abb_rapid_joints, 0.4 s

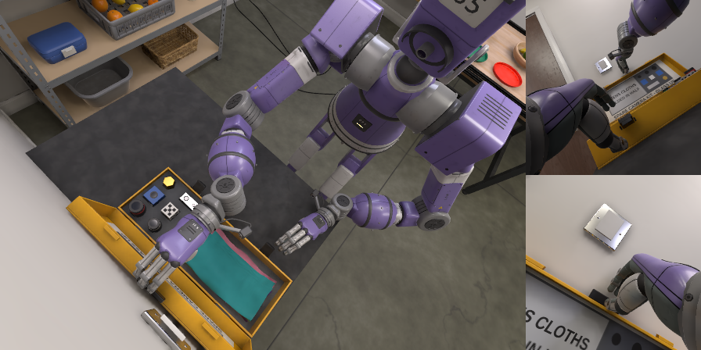R joints 71 18 -42 81 -28 -39 64, 750 -93 1068, 82 1 -57, 57 1 82, 13, tips 15 33 124, 21 61 125, 4 61 125, -13 61 122. L joints 21 35 -50 114 -84 -42 104, 450 62 875, 83 -19 -53, -51 12 -85, 66, tips 15 -6 125, 21 -88 125, 4 -87 125, -12 -88 121. Torso joints 449. Base. Camera 718 -11 1663, -44 -13 -89, -64 74 21
T_ROB_R: MoveAbsJ [71.5,17.8,-42.2,81.3,-27.8,-39.5,64.0], vmax, fine, tool0;
T_ROB_R: g_MoveTo 13.2;
T_ROB_R: Set_thumb [15.1,32.9,124.2];
T_ROB_R: Set_index [20.7,61.1,125.3];
T_ROB_R: Set_middle [4.1,61.1,125.3];
T_ROB_R: Set_ring [-12.7,61.5,121.9];
T_ROB_L: MoveAbsJ [21.2,34.6,-50.1,113.9,-84.5,-42.4,103.7], vmax, fine, tool0;
T_ROB_L: g_MoveTo 65.9;
T_ROB_L: Set_thumb [14.8,-6.5,124.7];
T_ROB_L: Set_index [21.0,-87.6,125.4];
T_ROB_L: Set_middle [4.0,-87.1,125.3];
T_ROB_L: Set_ring [-12.1,-87.6,121.4];
Set_torso [449.2];
Set_base [0.0,0.0,0.0];

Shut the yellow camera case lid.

T_ROB_R: MoveAbsJ [71.0,17.6,-42.0,80.9,-28.6,-39.0,64.4], vmax, fine, tool0;
T_ROB_R: g_MoveTo 14.4;
T_ROB_R: Set_thumb [14.9,32.0,123.9];
T_ROB_R: Set_index [20.7,60.9,125.2];
T_ROB_R: Set_middle [4.1,61.0,125.3];
T_ROB_L: Set_thumb [14.9,-6.6,124.8];
T_ROB_L: Set_index [20.9,-87.8,125.4];
T_ROB_L: Set_middle [4.0,-87.8,125.2];
T_ROB_L: Set_ring [-12.0,-87.8,121.1];
